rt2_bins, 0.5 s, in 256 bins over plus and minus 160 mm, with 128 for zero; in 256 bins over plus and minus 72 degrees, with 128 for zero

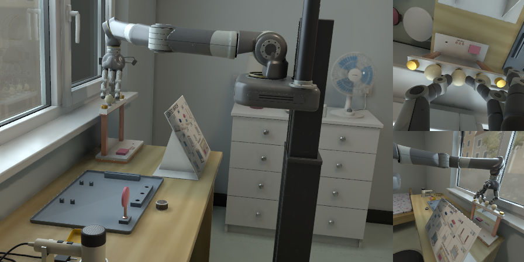R 724 -282 285, 0 -1 -100, -17 99 -1, 28, tips 0 -26 176, 30 106 170, 0 25 178, -30 107 170. Base. Camera 86 1724 653, 12 -96 -25, -99 -14 5

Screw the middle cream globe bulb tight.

0 128 128 131 128 128 143 191 128 120 129 128 130 127 128 139 130 128 130 127 128 128 128
